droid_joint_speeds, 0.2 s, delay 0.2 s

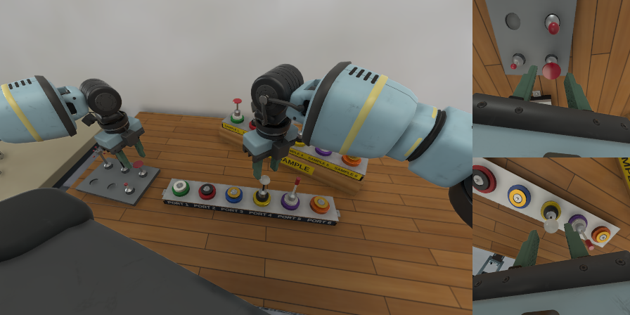R joints 116 -5 -91 71 -85 91 -159, 480 94 159, 0 -1 -100, 81 -58 1, 42. L joints 107 83 -93 103 89 -83 107, 417 496 91, 0 -1 -100, 100 -6 0, 45. Torso joints 452. Base. Head 24 45. Camera 160 33 520, 65 29 -71, 41 -91 0

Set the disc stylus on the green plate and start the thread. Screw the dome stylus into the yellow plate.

[-0.16, 0.01, -0.12, 0.05, -0.12, -0.15, 0.04, 0.62, -0.12, -0.02, -0.04, -0.02, -0.05, 0.15, 0.05, 0.75, 0.000, 0.000, 0.000, 0.00, 0.00, 0.00]
